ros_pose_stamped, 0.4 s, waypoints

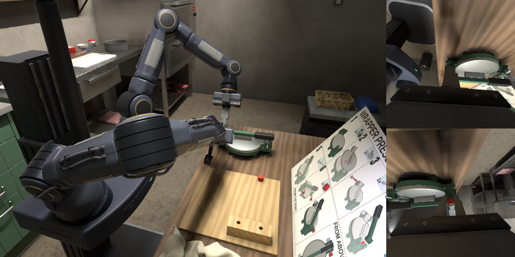R 386 226 73, -5 81 -58, -100 -6 0, 17. L 381 331 77, 4 -57 -82, 100 6 0, 0. Base. Camera 544 -548 562, -28 82 -50, 95 31 -1
right_pose: {position: {x: 0.3858, y: 0.2265, z: 0.0733}, orientation: {x: -0.648, y: 0.611, z: 0.332, w: 0.312}}
right_gripper: {position: 0.0168}
left_pose: {position: {x: 0.3806, y: 0.3312, z: 0.0769}, orientation: {x: 0.655, y: 0.693, z: -0.206, w: 0.221}}
left_gripper: {position: 0.0000}
base: {forward: 0.0000, left: 0.0000, turn_left: 0.000}

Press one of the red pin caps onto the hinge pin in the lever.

right_pose: {position: {x: 0.3845, y: 0.2385, z: 0.0741}, orientation: {x: -0.648, y: 0.609, z: 0.333, w: 0.314}}
right_gripper: {position: 0.0001}
left_pose: {position: {x: 0.3807, y: 0.3206, z: 0.0771}, orientation: {x: 0.654, y: 0.693, z: -0.208, w: 0.221}}
base: {forward: 0.0002, left: 0.0004, turn_left: 0.000}
